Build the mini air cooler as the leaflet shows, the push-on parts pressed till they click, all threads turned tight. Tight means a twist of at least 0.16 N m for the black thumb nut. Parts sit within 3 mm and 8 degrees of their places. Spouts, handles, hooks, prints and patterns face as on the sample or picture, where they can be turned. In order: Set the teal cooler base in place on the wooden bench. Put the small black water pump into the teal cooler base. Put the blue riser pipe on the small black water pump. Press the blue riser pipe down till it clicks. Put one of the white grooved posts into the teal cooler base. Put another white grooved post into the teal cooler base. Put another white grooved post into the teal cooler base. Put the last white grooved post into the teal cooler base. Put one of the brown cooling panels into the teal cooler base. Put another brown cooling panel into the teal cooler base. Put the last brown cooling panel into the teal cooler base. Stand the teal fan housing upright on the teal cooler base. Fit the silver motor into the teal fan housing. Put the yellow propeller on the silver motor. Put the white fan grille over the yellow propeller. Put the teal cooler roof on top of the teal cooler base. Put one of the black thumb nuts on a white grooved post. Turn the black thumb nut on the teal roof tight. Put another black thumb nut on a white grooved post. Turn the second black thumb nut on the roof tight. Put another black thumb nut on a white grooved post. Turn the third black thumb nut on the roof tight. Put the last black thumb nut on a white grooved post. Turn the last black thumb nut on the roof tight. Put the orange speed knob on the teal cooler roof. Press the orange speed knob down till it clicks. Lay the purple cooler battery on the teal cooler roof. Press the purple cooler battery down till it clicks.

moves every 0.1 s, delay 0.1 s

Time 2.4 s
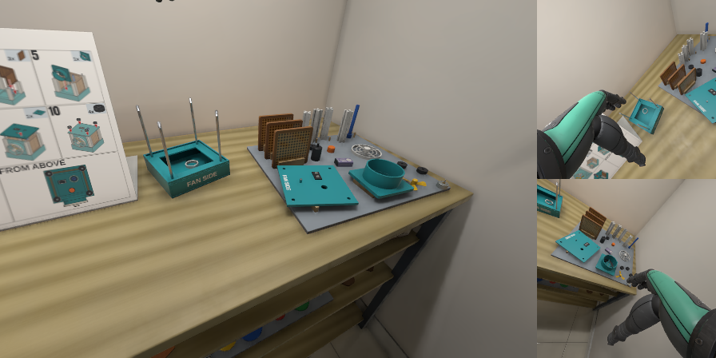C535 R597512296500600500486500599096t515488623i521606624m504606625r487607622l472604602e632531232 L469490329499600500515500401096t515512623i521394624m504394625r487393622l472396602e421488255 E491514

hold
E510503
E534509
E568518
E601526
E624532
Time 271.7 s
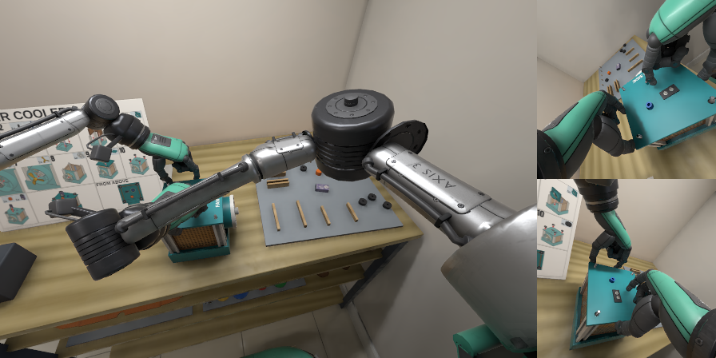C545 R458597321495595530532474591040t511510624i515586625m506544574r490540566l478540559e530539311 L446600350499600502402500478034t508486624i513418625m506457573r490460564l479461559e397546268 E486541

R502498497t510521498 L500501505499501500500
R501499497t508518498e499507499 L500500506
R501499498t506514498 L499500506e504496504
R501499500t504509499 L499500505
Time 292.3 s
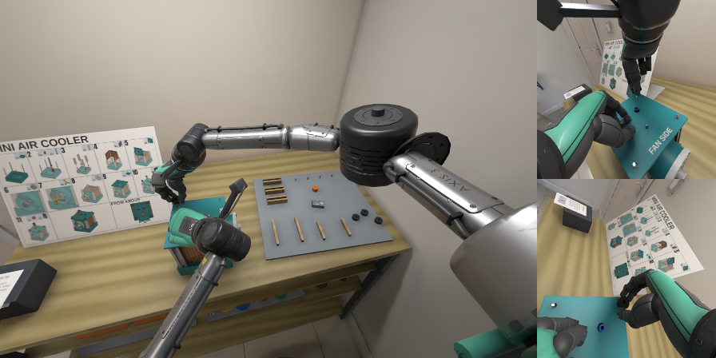C542 R440609350501600501406500533018t515531624i523565625m506564625r490543556l478542551e540543317 L457613331490586549595523478002t517464623i516438626m506457574r490460566l478461559e444607234 E486541

R498502503 Lt485528502
Lt484529501
R499502503t500516495
Lt484529501
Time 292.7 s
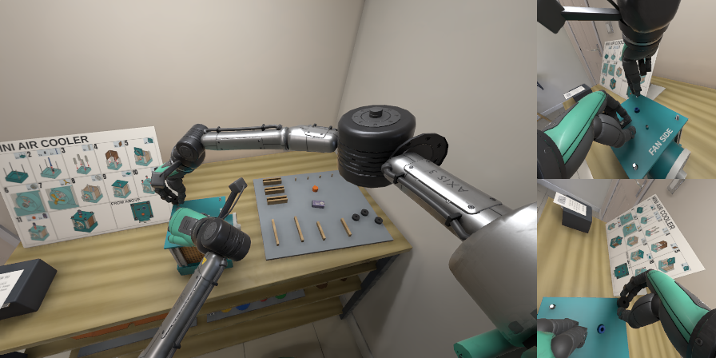C542 R439609350501600500406500533018t515531624i523565625m506564625r490543556l478542551e540543317 L457612332490586549595523478003t517465624i516438626m506457574r490460566l478461559e444607234 E486541

Lt484529501
R499502503 Lt483529500
Lt483530500
R500504503499500501500
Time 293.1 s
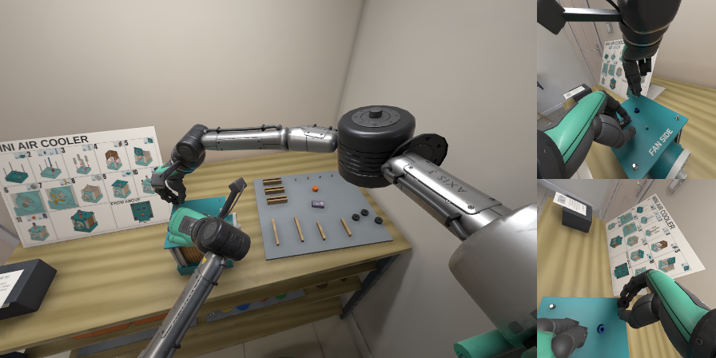C542 R439610350501600500406501533018t514531624i523565625m506564625r490543556l478542551e540543317 L457612332490586549595523478003t517466623i516438626m506457574r490460566l478461559e444607234 E486541

R500505503 L499518502
R500506503 Lt482529501
R499506503
R499507503
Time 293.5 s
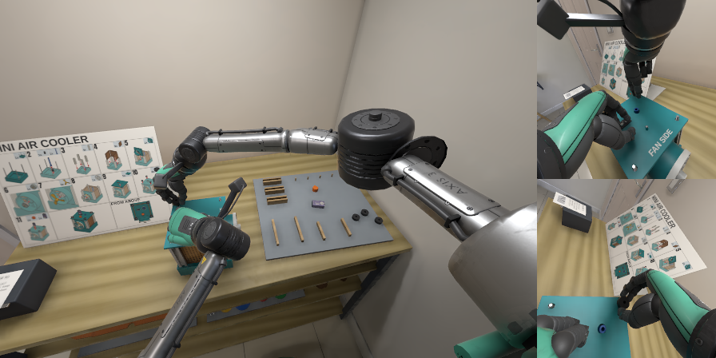C542 R439611350500600500406500533018t514531624i523565625m506564625r490543556l478542551e540544317 L457612332490586549595523478004t516467623i516438626m506457574r490460566l478461559e444607234 E486541

R499507503 Lt482529500
R499506503
R499501502
hold
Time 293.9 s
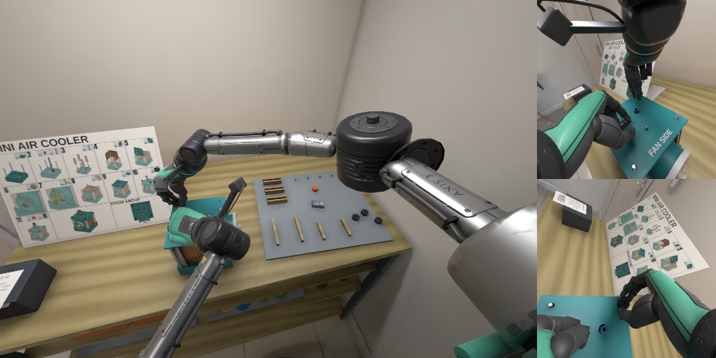C542 R439612350499600500406499533018t514531624i523565625m506564625r490543556l478542551e540545316 L457612332490586550595523478004t516467623i516438626m506457574r490460566l478461559e444607235 E486541

hold
Lt482529500
R500502503
hold
Rt501512497i499493498m500494498
Rt500504499i500498499m500498499
Rt500499500i500501500m500501500
Rt500499500i500501500m500501500
Rt500498500i500502500m500502500 Lt481528501
Rt500498500i500502500m500502500
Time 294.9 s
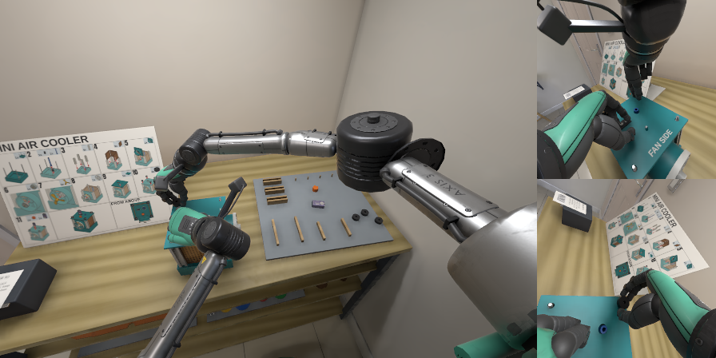C542 R439612350500600500406500533022t515529624i524567625m506566625r490543556l478542551e540545316 L457612332490586549595523478004t516467623i516438626m506457574r490460566l478461559e444607235 E486541

Rt500494500i500505500m500505500r500499501l500499501 Lt481527501
R499501502m500504500r500497503l500500503
Rr500498506l501498505
Ri500499500l501499503 L499519501t482528499
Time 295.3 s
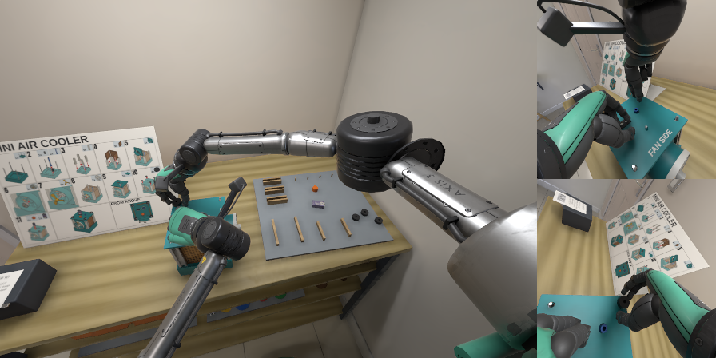C542 R439612350500600500406500533032t514524624i524571625m506570625r490540558l478541553e540545316 L457612332490586550595523478004t515466624i516438626m506457574r490460566l478461559e444607235 E486541

Rr500500503l501498503
Rr500500502l501499503
Rr500500502
Rr500500502l500500502 Lt483528501
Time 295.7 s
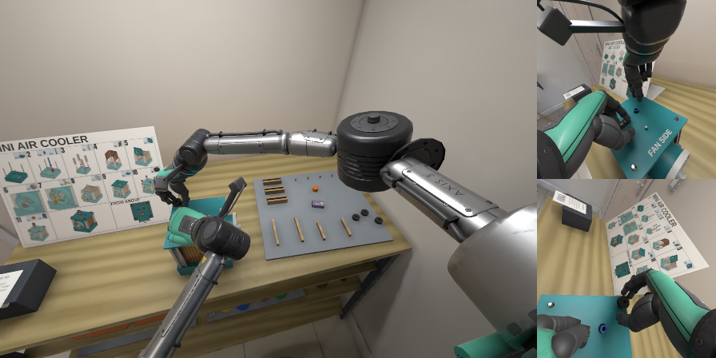C542 R439612350500600500406500533032t514523624i524570625m506571625r490540563l479539558e540545316 L457612332490586549595523478004t515467622i516438626m506457574r490460566l478461559e444607234 E486541

Rr500500502 Lt483528501
Rr500500502l500500501
Lt484528501
hold
hold
Lt485527502
R500501502
Lt485526502
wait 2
